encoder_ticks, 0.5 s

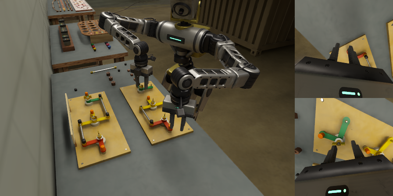R joints 108 22 -108 115 -79 73 -100, 348 -36 924, 1 0 -100, -16 99 0, 46. L joints 86 49 -75 78 -95 101 50, 521 319 966, 1 0 -100, 38 -92 0, 28. Torso joints 374. Base. Camera 1008 621 1496, -60 -56 -58, -68 74 -1
3278,2293,824,3353,1148,2884,912,46,3032,2605,1192,2930,966,3195,2620,28,374,0,0,2048

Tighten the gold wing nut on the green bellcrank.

3274,2323,820,3387,1136,2888,855,46,3031,2605,1192,2931,966,3195,2620,28,374,0,0,2048
